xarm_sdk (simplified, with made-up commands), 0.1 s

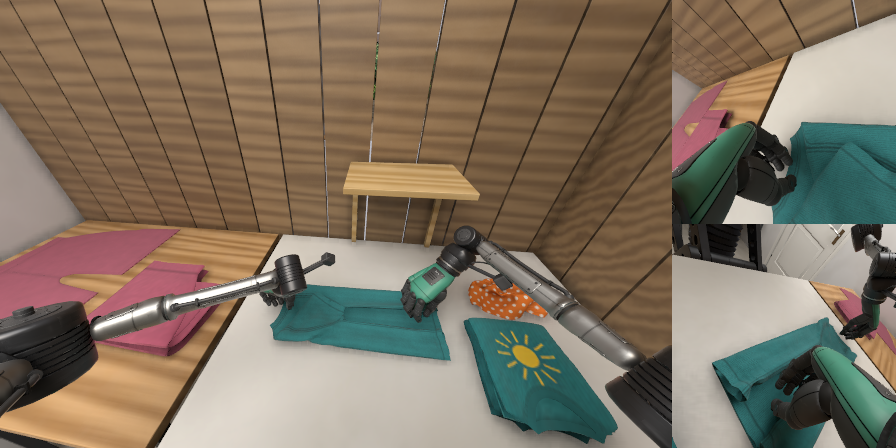R 522 -143 837, -1 0 -100, -50 87 0, 12, tips 15 33 125, 21 60 125, 4 60 126, -13 61 122, -28 63 109. L 512 215 835, 0 0 -100, -71 -71 0, 12, tips 15 -33 124, 21 -60 125, 4 -60 125, -12 -61 122, -28 -63 110. Base. Camera 135 14 1343, 83 13 -54, 15 -99 -1
right.set_servo_cartesian([521.6, -142.8, 837.2, 179.9, -0.3, -150.2])
right.set_gripper_position(109)
right.move_thumb(15.2, 33.0, 124.5)
right.move_index(20.7, 60.4, 125.4)
right.move_middle(4.1, 60.1, 125.7)
right.move_ring(-12.6, 61.1, 121.5)
right.move_little(-27.9, 62.8, 109.3)
left.set_servo_cartesian([512.3, 214.8, 835.4, 180.0, 0.3, -45.0])
left.set_gripper_position(104)
left.move_thumb(14.8, -33.4, 124.3)
left.move_index(20.8, -59.9, 125.1)
left.move_middle(4.0, -60.3, 125.2)
left.move_ring(-12.4, -61.1, 121.8)
left.move_little(-27.7, -62.6, 109.6)
base.move(0.0, 0.0, 0.0)

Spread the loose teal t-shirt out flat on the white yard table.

right.set_servo_cartesian([520.8, -143.0, 836.8, 179.9, -0.3, -149.7])
right.move_thumb(15.4, 32.9, 124.9)
right.move_index(20.7, 60.6, 125.5)
right.move_middle(4.1, 59.7, 125.1)
right.move_ring(-12.6, 61.0, 121.5)
right.move_little(-27.8, 62.8, 109.3)
left.set_servo_cartesian([512.2, 214.2, 835.4, 180.0, 0.3, -45.0])
left.set_gripper_position(100)
left.move_thumb(14.9, -33.7, 124.5)
left.move_index(20.7, -60.1, 125.1)
left.move_middle(4.0, -60.2, 125.2)
left.move_ring(-12.4, -61.0, 121.9)
left.move_little(-27.6, -62.6, 109.6)
base.move(-0.1, -0.1, 0.0)
